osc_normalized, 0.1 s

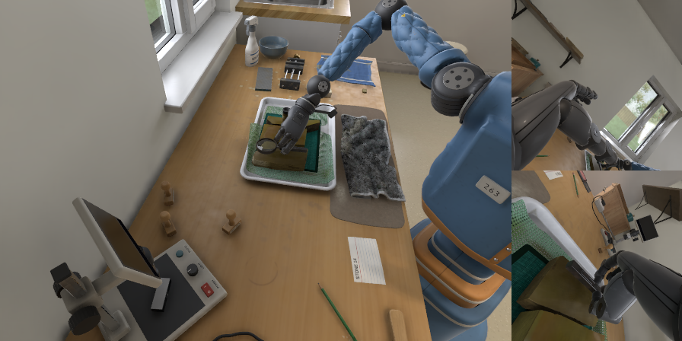R 384 -543 67, 35 -27 -90, 81 56 14, 2, tips 17 32 107, 25 56 109, 6 45 63, -13 42 57. L 403 174 386, -30 -95 9, -92 26 -28, 96, tips 17 13 122, 29 -106 123, 6 -107 125, -18 -107 121. Camera 878 -19 705, -42 -55 -72, -81 58 2

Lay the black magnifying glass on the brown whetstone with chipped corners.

[0.000, 0.000, -0.045, 0.000, 0.000, 0.000, 1.00, 0.000, 0.000, 0.000, 0.000, 0.000, 0.000, 0.000, 0.000, 0.000, 0.000, 0.000, 0.000, 0.000, 0.000, 0.000, 0.000, 0.000, 0.000, -1.00, 0.000, 0.000, 0.000, 0.000, 0.000, 0.000, 0.000, 0.000, 0.000, 0.000, 0.000, 0.000]
